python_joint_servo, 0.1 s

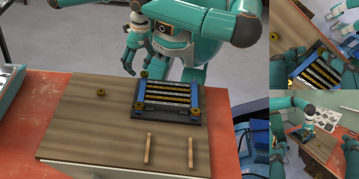R joints 21 66 95 144 -45 86 -88, 247 -266 317, 63 71 -32, 78 -58 23, 126, tips 0 -75 146, 12 74 147, -12 74 147. L joints 126 38 -73 109 -79 91 -114, 392 -35 90, -1 0 -100, -83 55 1, 37, tips 0 28 145, 12 -26 146, -12 -27 147. Torso joints 350. Base. Camera 1238 272 725, -73 -27 -63, -38 93 3
right.servo_j([0.368, 1.146, 1.650, 2.509, -0.783, 1.496, -1.538])
right.gripper.move(0.126)
right.move_thumb(0.000, -0.075, 0.146)
right.move_index(0.012, 0.074, 0.147)
right.move_middle(-0.012, 0.074, 0.147)
left.servo_j([2.196, 0.669, -1.273, 1.906, -1.371, 1.591, -1.998])
left.gripper.move(0.037)
left.move_thumb(0.000, 0.028, 0.145)
left.move_index(0.012, -0.026, 0.146)
left.move_middle(-0.012, -0.027, 0.147)
torso.move(0.350)
base.move(0.000, 0.000, 0.000)

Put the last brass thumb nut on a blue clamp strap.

left.servo_j([2.220, 0.581, -1.303, 1.720, -1.381, 1.587, -1.778])
left.gripper.move(0.038)
left.move_index(0.012, -0.027, 0.146)
left.move_middle(-0.012, -0.027, 0.146)
